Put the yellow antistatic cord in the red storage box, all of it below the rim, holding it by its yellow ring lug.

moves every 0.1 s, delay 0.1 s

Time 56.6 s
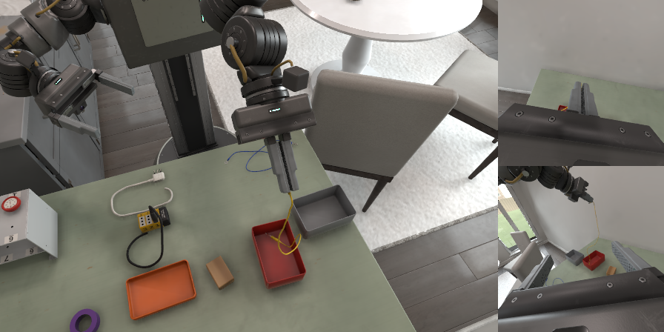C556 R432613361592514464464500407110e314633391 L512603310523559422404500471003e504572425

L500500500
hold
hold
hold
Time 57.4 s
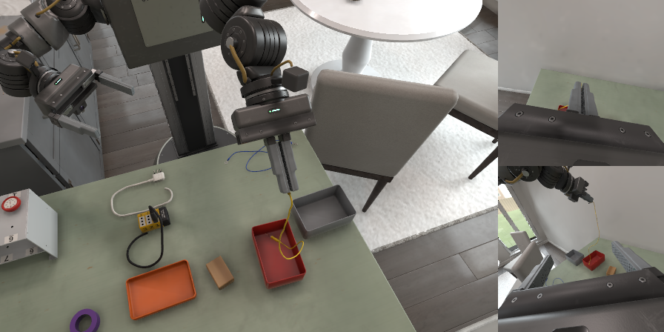C556 R432613361592514464464500407110e314633391 L512603310523559422404500471003e504572424

hold
hold
hold
hold
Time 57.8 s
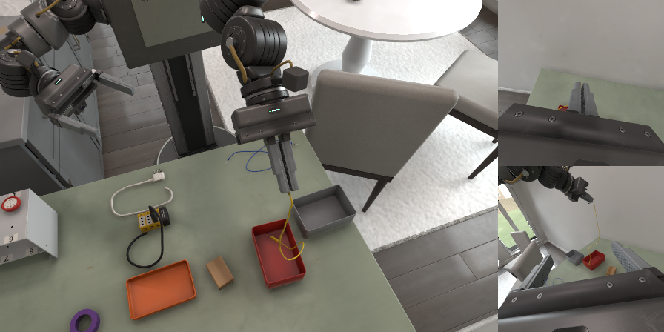C556 R432613361592514464464500407110e314633391 L512603310523559422404500471003e504572424

hold
hold
hold
hold
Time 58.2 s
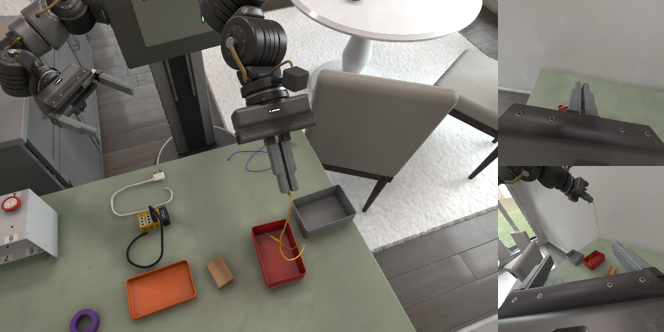C556 R432613361592514464464500407110e314633391 L512603310523559422404500471003e504572424

hold
hold
hold
hold
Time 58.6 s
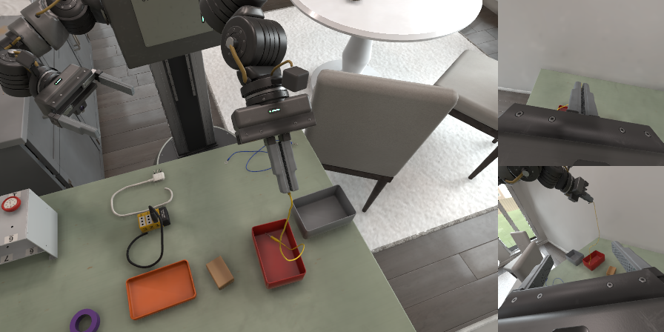C556 R432613361592514464464500407110e314633391 L512603310523559422404500471003e504572424

hold
L500499506500500501500
L499498512
L498497523500501501500
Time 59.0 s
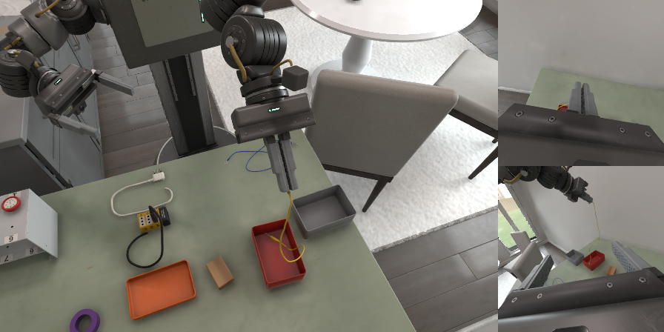C556 R432613361592514464464500407110e314633391 L511603311523559422404500471003e505572425

L498498531501502501500
L499499539501503501500
L500503542502503500500
L504509542502502500500
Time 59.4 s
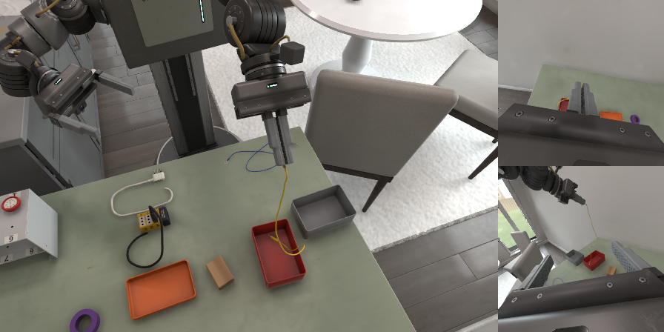C556 R432613361592514465464500407110e313633391 L511602323521559422403499474003e518562433

L507516540502502501500
L512524535502502501500
L517531529503503501500
L522536521
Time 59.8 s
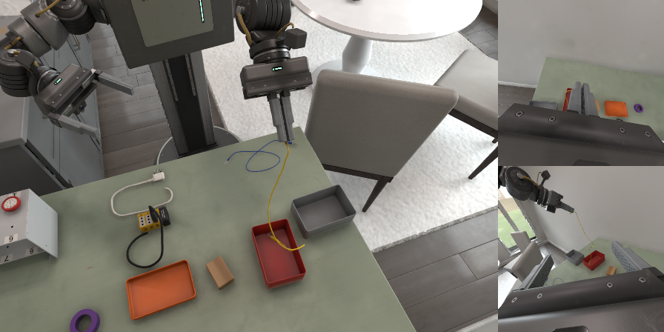C556 R432613361592514465464500407110e313633391 L513608337518560422403499476003e533558442

L523538515502503500500
L523538509502503500500
L522534504502503501500
L519525499502503501500
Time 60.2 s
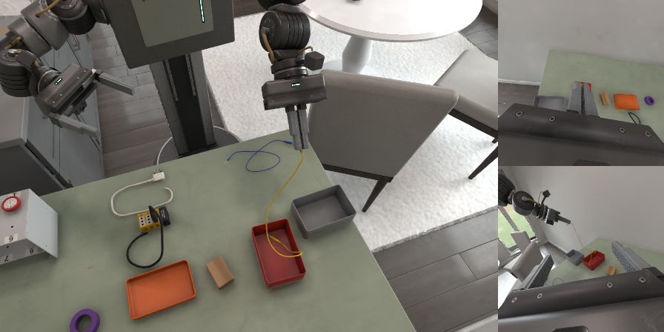C556 R432613361592514465464500407110e313633391 L523624343515563424402500481003e546564445

L516517495502503500500
L512510491502502500500
L508507488501502500500
L506508486501502500500
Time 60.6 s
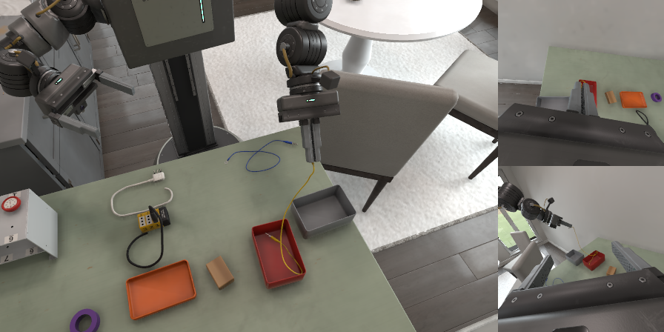C556 R432613361592514464464500407110e314633391 L529630341512565425401500484003e551569445

L505512485501502500500
L506520484501502500500
L506529483501503501500
L507535485
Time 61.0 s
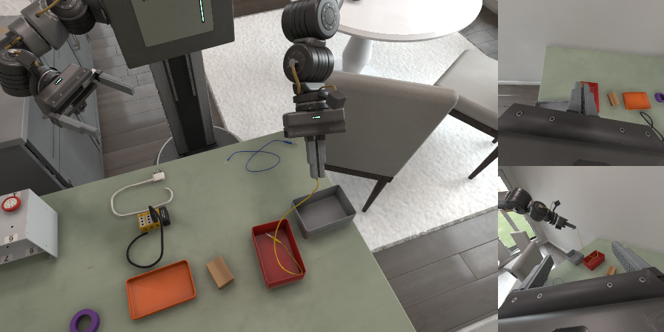C556 R432613361592514464464500407110e314633391 L531637335510566426401500487003e551574441

L507537486500502500500
L505531490500502500500e499518490
L503522494e498512493
L501510497e499506497
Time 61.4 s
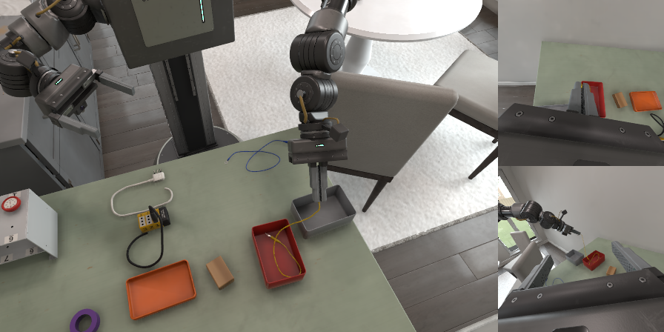C556 R432613361592514464464500407110e314633391 L533650329507567426401499490003e551584436

hold
hold
hold
hold
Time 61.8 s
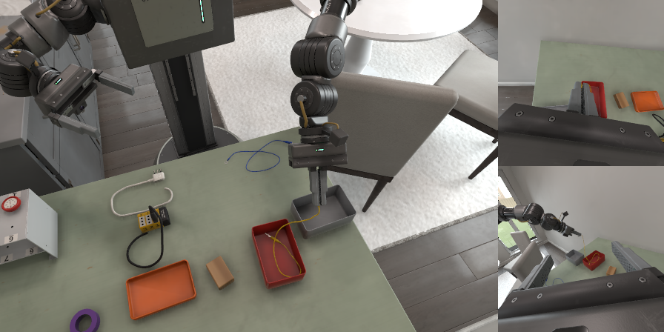C556 R432613361592514464464500407110e314633391 L533652329507567426400499490003e551585435

hold
hold
hold
hold
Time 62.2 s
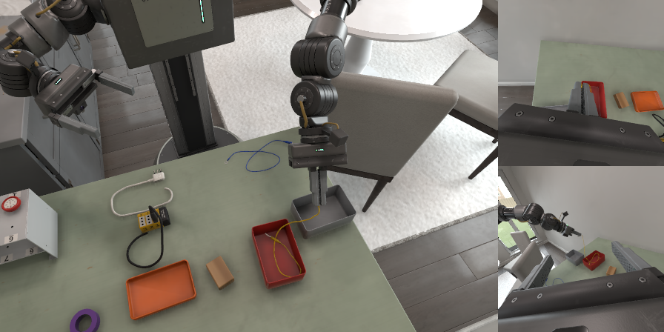C556 R432613361592514464464500407110e314633391 L533652329507567426400499490003e551585435

hold
hold
hold
L499505496501500499500
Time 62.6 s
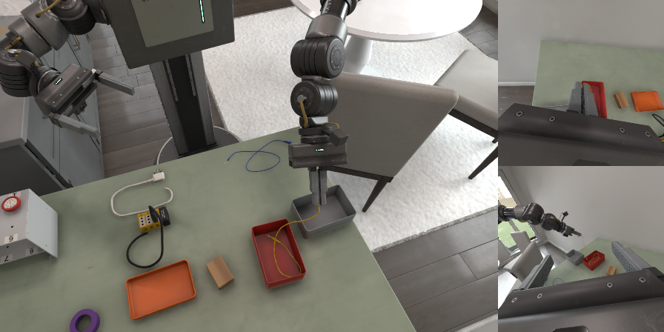C556 R432613361592514464464500407110e314633391 L533652329507567426400499490003e551585435

L498511490501499499500
L495521481502497500500
L493527475503496500500
L490535472504496500500
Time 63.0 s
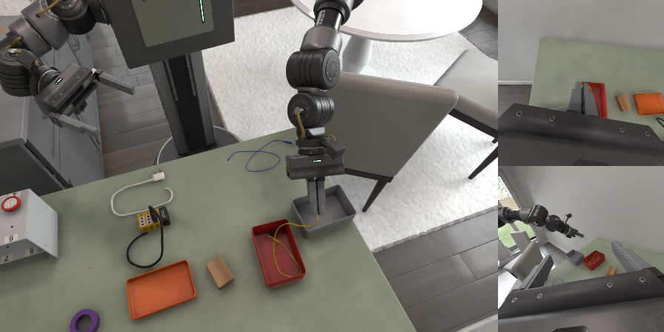C556 R432613361592514464464500407110e314633391 L532656325508568427401500489003e547589431

L489538472504496500500
L488540476504496500500
L487539482504495501500
L487538490504495501500
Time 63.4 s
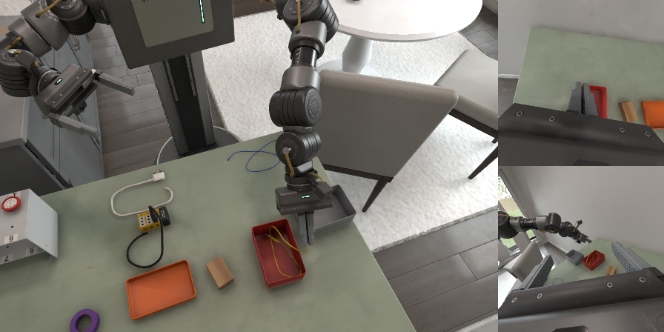C556 R432613361592514464464500407110e314633391 L527672314512573433401500483003e532602420

L488536497505495501500
L490533503505495501500
L492530506504495501500
L494527507504495501500
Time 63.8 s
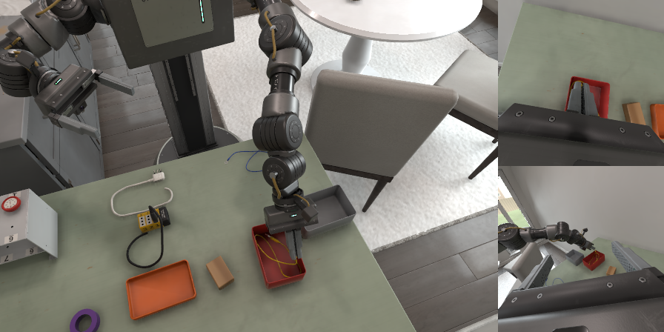C556 R432613361592514464464500407110e314633391 L523686313515578439403500476003e518615416

L497524506504496501500
L499522506503496501500
L500520506502496500500
L500517507501496500500
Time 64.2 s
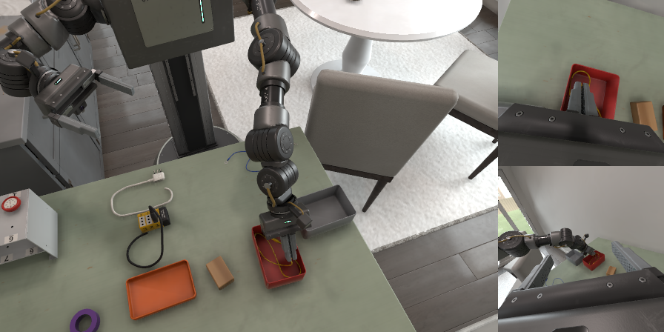C556 R432613361592514464464500407110e314633391 L522696315518581443405500470003e512623415

L499515509501497500500
L498512511500497500500
L494510513
L493507514
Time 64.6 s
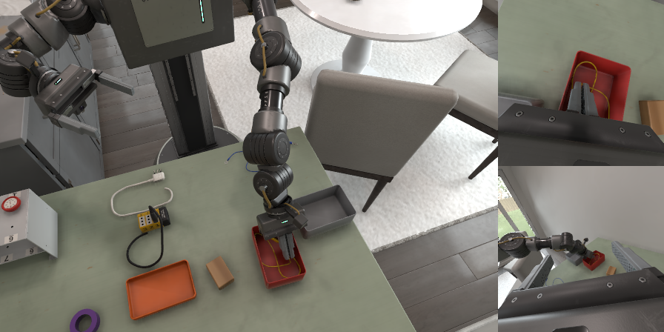C556 R432613361592514464464500407110e314633391 L521702319520581445406500466003e513625415

L493505514
L495504511
L496503508
L498501504
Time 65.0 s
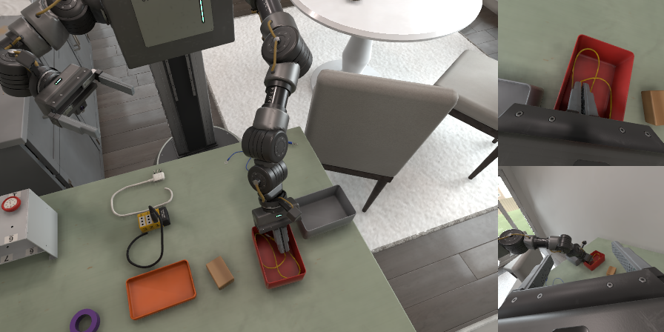C556 R432613361592514464464500407110e314633391 L518704323520581445406500466003e520623416

hold
hold
hold
L500500500500500500511
hold
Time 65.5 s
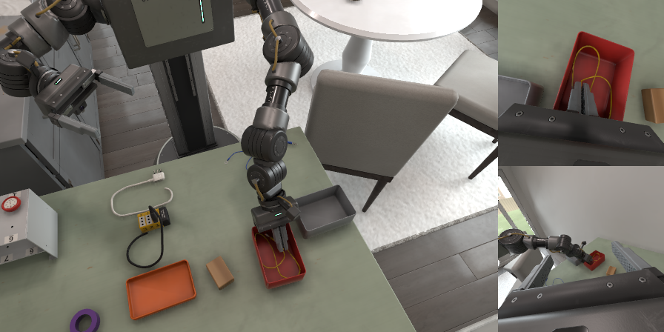C556 R432613361592514464464500407110e314633391 L518704324520581445406500466003e521622416

hold
hold
L500499501
L500495502
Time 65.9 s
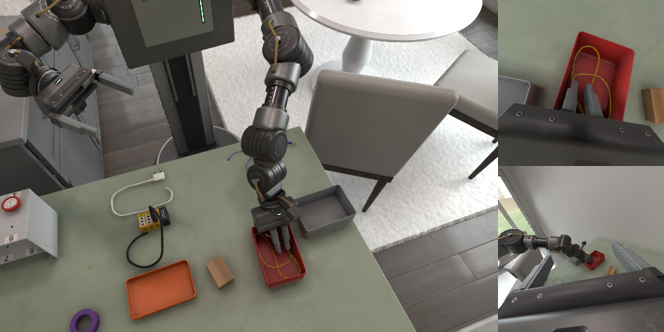C556 R432613361592514464464500407110e314633391 L518704324520581445406500466014e521622416

L500489502
L498478505
L496467508
L494459514498500499500
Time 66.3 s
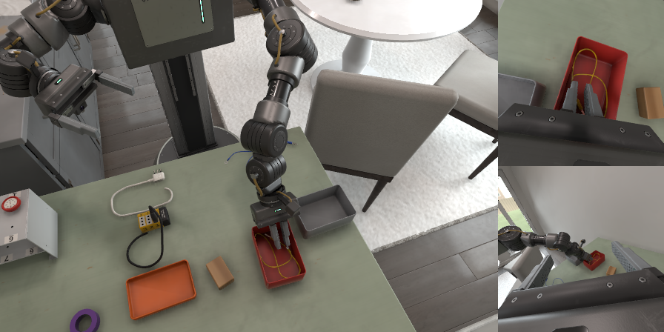C556 R432613361592514465464500407110e314633391 L517698325520581445406500466014e523619416

L490456520495500498500
L487457526491500497500
L484460531488499496500
L482466535487499495500
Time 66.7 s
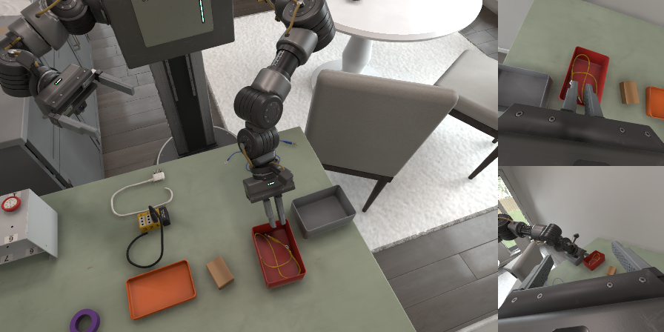C556 R432613361592514465464500407110e314633391 L513681334523575438406500466014e531605420

L480472537488500496500
L480479536491500497500
L482485532494500498500
L486490523
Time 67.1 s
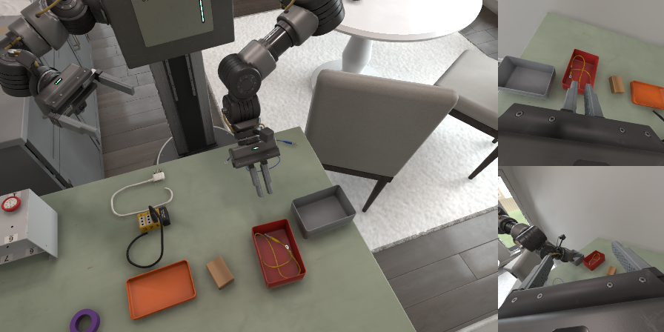C556 R432613361592514465464500407110e314633391 L505671348526563427406500466014e535596423

L491495515499500499500
L496498507
hold
hold
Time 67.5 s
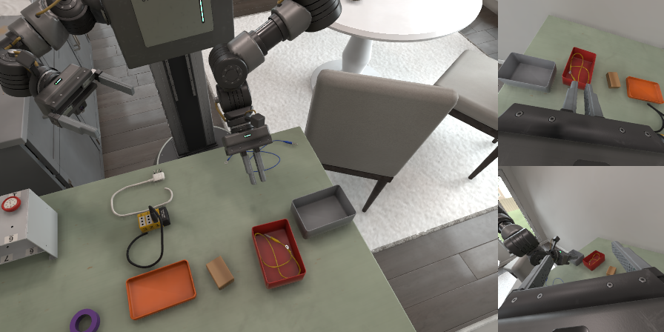C556 R432613361592514464464500407110e314633391 L502669353527562426406500466014e533593423

hold
hold
L500500501
hold
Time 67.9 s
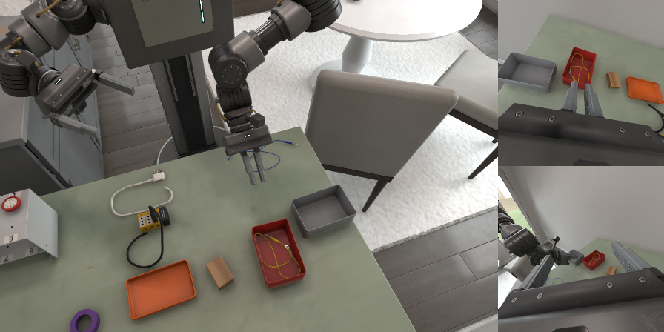C556 R432613361592514464464500407110e314633391 L502669353527562426406500466014e532593423

hold
hold
hold
hold
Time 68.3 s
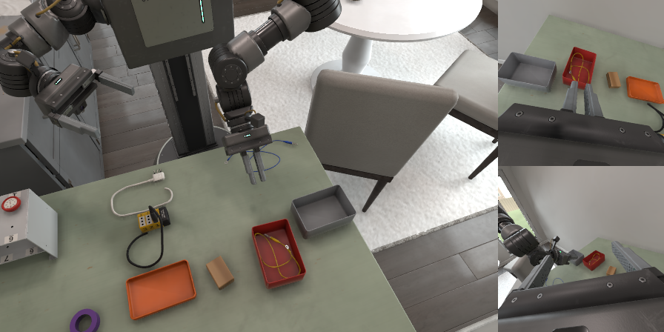C556 R432613361592514464464500407110e314633391 L502669353527562426406500466014e532593423

hold
hold
hold
hold
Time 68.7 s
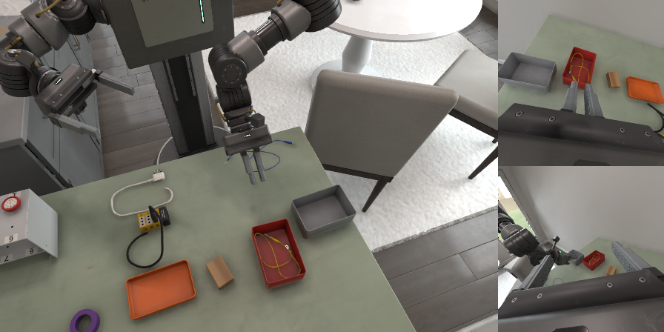C556 R432613361592514464464500407110e314633391 L502669353527562426406500466014e532593423

done
